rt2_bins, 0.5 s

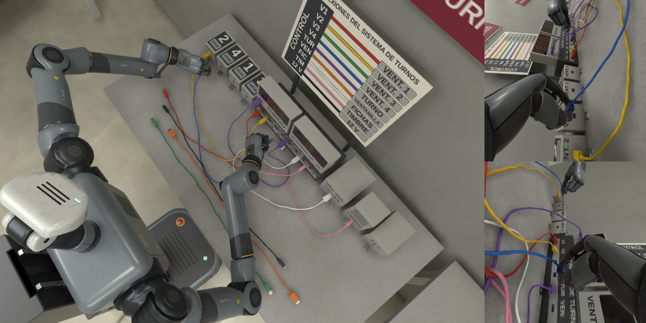R 604 30 903, 70 -6 -71, 33 91 25, 1, tips 17 34 123, 25 60 124, 6 45 63, -14 43 56. L 616 421 901, 65 4 -76, -33 91 -23, 1, tips 17 -35 123, 25 -60 124, 6 -45 63, -14 -43 56. Base. Camera 289 -247 1982, 18 24 -95, 80 -60 0

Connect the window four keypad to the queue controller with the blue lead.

0 147 133 124 128 127 138 255 128 131 127 128 125 127 128 128 128 128 128 128 142 129 125 128 118 116 255 127 128 128 128 128 128 128 128 128 128 128 128 128 128 128
